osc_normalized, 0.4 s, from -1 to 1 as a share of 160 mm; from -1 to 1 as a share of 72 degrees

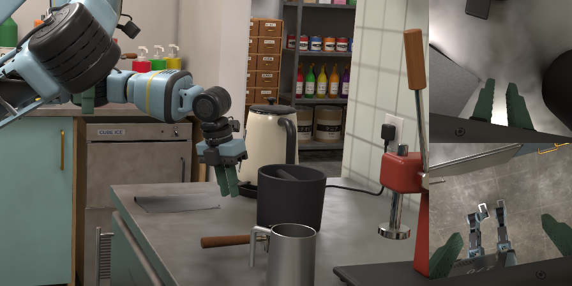R 324 -170 288, 0 0 -100, 0 -100 0, 110. L 694 46 47, 25 -3 -97, 50 -85 15, 18. Camera 143 -1452 486, 31 93 -20, 95 -31 5

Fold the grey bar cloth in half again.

[0.000, -0.001, 0.000, 0.000, 0.000, 0.000, -1.00, -0.013, 0.106, 0.144, 0.029, 0.009, -0.431, 0.63]
